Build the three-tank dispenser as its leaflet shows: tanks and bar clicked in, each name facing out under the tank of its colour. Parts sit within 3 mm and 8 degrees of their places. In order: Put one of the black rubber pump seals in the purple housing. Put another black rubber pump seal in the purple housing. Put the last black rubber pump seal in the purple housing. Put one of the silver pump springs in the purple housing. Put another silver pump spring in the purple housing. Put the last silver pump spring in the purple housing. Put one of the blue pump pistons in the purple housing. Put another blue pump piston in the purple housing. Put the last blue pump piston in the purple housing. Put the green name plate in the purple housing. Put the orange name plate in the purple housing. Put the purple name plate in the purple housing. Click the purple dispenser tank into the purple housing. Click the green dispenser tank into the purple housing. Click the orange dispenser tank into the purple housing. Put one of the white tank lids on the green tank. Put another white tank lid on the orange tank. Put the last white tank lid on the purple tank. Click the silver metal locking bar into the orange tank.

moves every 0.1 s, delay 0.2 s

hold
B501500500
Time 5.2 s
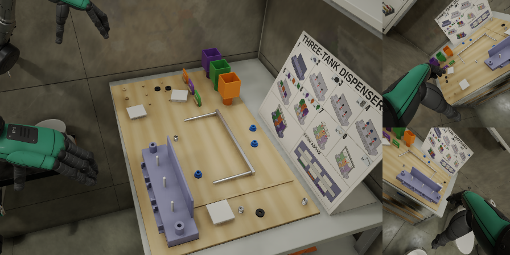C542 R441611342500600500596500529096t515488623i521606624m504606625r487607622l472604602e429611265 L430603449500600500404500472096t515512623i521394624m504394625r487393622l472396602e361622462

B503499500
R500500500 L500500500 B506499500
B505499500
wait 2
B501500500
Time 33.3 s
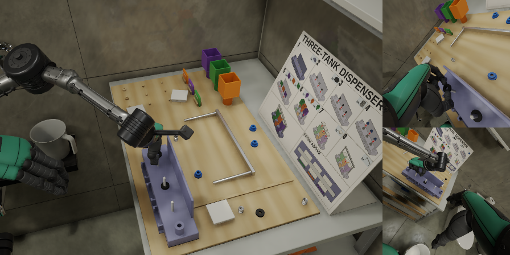C542 R430611337500600500596500529096t515488623i521606624m504606625r487607622l472604602e428602257 L477664400500600499495499400007t518469607i518438608m507456564r490458557l478459552e405610422

L499504501
L500505500500500499500
L500505500
L500506500
L500506500
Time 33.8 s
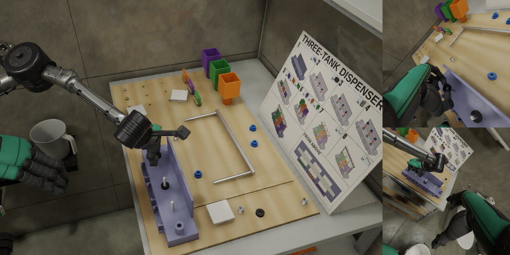C542 R430611337500600500596500529096t515488623i521606624m504606625r487607622l472604602e428602257 L477666401503600498495498400007t518469606i518438608m507456564r490457557l478458552e404610424

L500506500
L500505500
L499505500
L499505500
L500505500
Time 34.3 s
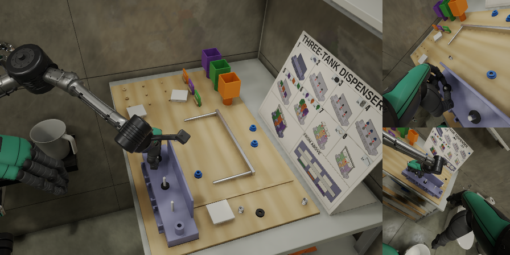C542 R430611337500600500596500529096t515488623i521606624m504606625r487607622l472604602e428602257 L477669400504600498495498400007t517469606i518438608m507456564r490457557l478458552e404612425

L500505500
L500506500
L499506500
L500506500
L500505500
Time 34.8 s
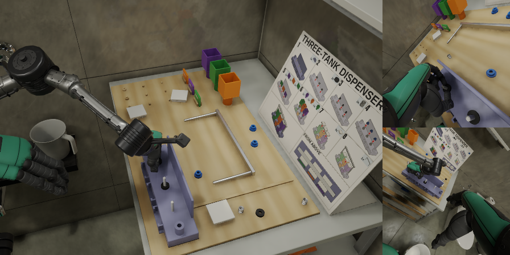C542 R430611337500600500596500529096t515488623i521606624m504606625r487607622l472604602e428602257 L477671400504600498495498400007t517469606i518438608m507456564r490457557l478458552e405613425

L500505500
L500505500
L500504500
L500502500
hold
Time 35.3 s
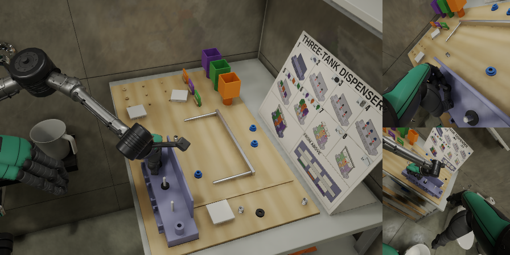C542 R430611337500600500596500529096t515488623i521606624m504606625r487607622l472604602e428602257 L477674401503600498495498400007t517469606i518438608m507456564r490457557l478458552e405614425

hold
Lt500499499i500503499
Lt500500501i500501500
Lt500501500i500499500
L499501500t500502500i500498500
Lt500503500i500497500
Lt500504501i500497500
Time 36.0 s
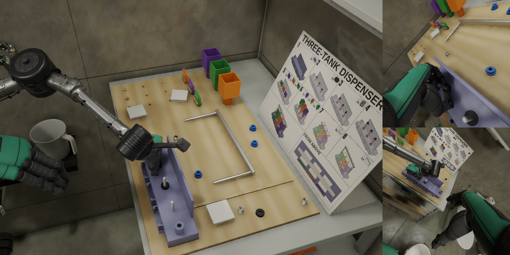C542 R430611337500600500596500529096t515488623i521606624m504606625r487607622l472604602e428602257 L477675400504600498495498400008t517470607i518437608m507456564r490457557l478458552e405615425

Lt500503500i500496501
Li499496501
Lt499502500
Lt499500500i499497501
Lt500499500
hold
Li500497501
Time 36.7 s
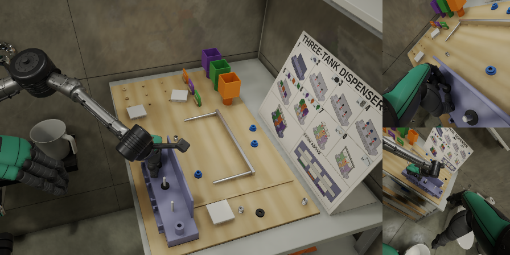C542 R430611337500600500596500529096t515488623i521606624m504606625r487607622l472604602e428602257 L477675400504600498495498400014t517474606i518434607m507456564r490457557l478458552e405615425

L500499500
R498494500e503499504 L500494500e500504502
R497485500e505495507 L500485500500500499500e498507503
R497476500e503487507 L499475501i499500500m500500503r500500502l500500502e496506501
R497471500500500499500e498480504 L498469500i500501500m500500506r500502503l500500503e495501497
R498471499e496479503 L497470500i500502500m500500506r500501503l501502505e495500494
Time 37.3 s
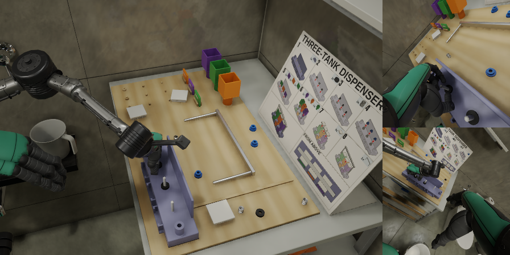C542 R429607337500600500596500529096t515488623i521606624m504606625r487607622l472604602e429601258 L477671400504600498495498400014t517473606i518431608m507456565r490457558l478458552e405616426

R500473499e496479501 L499474500m500500506l500501503e495497492
R501476500e495479500 L501477500500499500500r500500502e495494491
R501480501e495482499 L500481500m500500503r500500502l500500502e495494490
R501480501e496482500 L500481500e495495490
R501479500e496482500 L500480500500500500500r500500502e495496488
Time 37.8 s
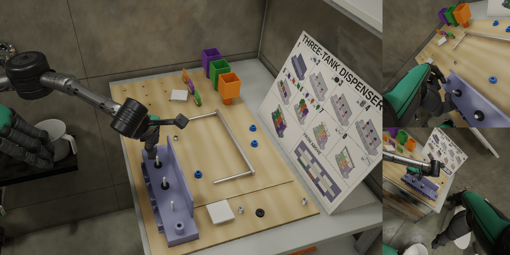C542 R428594337501600500596499529096t515488623i521606624m504606625r487607622l472604602e427590260 L476657400504600498495498400013t517473606i518433608m507456573r490459562l478460557e402615423

R501483500500500501500e496483498 L500485500r500500502e495498487
R502491500e496488497 L500493500500500501500l501501501e495498490
R502498501 L500500500r500500502e498499494
Lr500501501
Lr500501501
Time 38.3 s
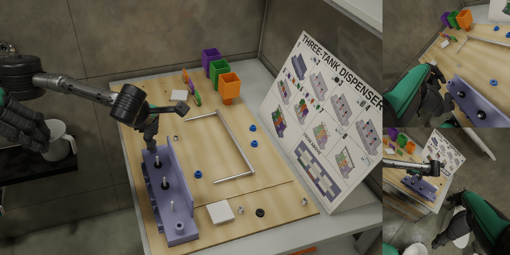C542 R429586337500600500596500529096t515488623i521606624m504606625r487607622l472604602e425582259 L476650400503600498495498400013t517473606i518433608m507456574r490459564l479460559e400612417

R500499500
hold
B500501500
B505508500
B513520500
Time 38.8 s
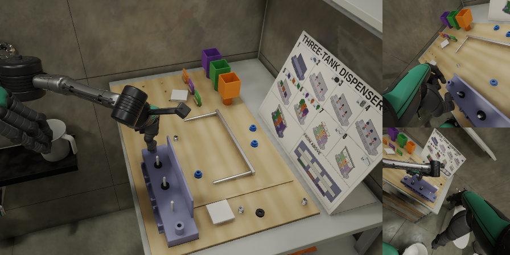C542 R430587337500600500596500529096t515488623i521606624m504606625r487607622l472604602e425582259 L477650400503600498495498400013t517473606i518433608m507456574r490460566l479461559e400613417

L501501503 B521532500
B524536500
B521531500
B512519500
B506507499
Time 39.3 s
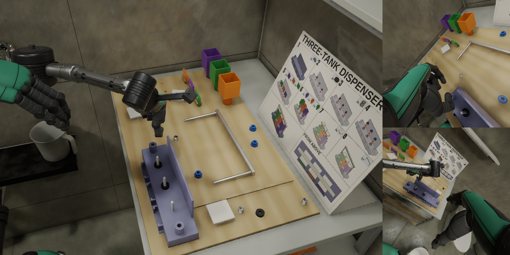C542 R434587352500600500596500529096t515488623i521606624m504606625r487607622l472604602e429582271 L481651415503600498495498400013t517473606i518433608m507456574r490460566l479461559e404613429

B507502496
B514502492
B521505488
B528507486
B533508483
